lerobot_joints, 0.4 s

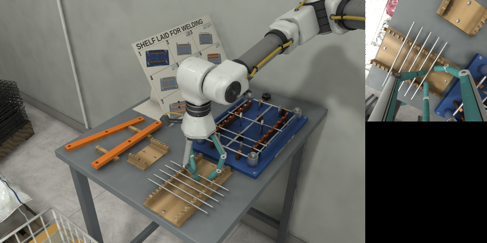R joints 29 81 -50 122 70 -77 172, 409 -439 28, 0 -1 -100, -67 -74 0, 32, tips 0 -6 200, 27 16 200, -26 15 200. Torso joints 433. Base. Camera 468 233 640, -3 -84 -55, -100 5 -3
{"j1.pos": 28.8, "j2.pos": 80.6, "j3.pos": -50.4, "j4.pos": 121.7, "j5.pos": 70.4, "j6.pos": -76.6, "j7.pos": 172.2, "grip.pos": 19, "thumb_x.pos": 0.0, "thumb_y.pos": -6.4, "thumb_z.pos": 199.8, "index_x.pos": 26.8, "index_y.pos": 16.0, "index_z.pos": 200.0, "middle_x.pos": -26.2, "middle_y.pos": 15.1, "middle_z.pos": 200.1, "t1.pos": 432.9, "forward.pos": 0.0, "left.pos": 0.0, "turn_left.pos": 0.0}

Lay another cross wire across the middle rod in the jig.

{"j1.pos": 28.8, "j2.pos": 80.7, "j3.pos": -50.4, "j4.pos": 121.7, "j5.pos": 70.4, "j6.pos": -76.6, "j7.pos": 172.2, "grip.pos": 12, "thumb_x.pos": 0.0, "thumb_y.pos": 1.4, "thumb_z.pos": 196.6, "index_x.pos": 21.6, "index_y.pos": 12.6, "index_z.pos": 200.0, "middle_x.pos": -21.0, "middle_y.pos": 11.7, "middle_z.pos": 200.1, "t1.pos": 432.9, "forward.pos": 0.0, "left.pos": -0.1, "turn_left.pos": 0.0}
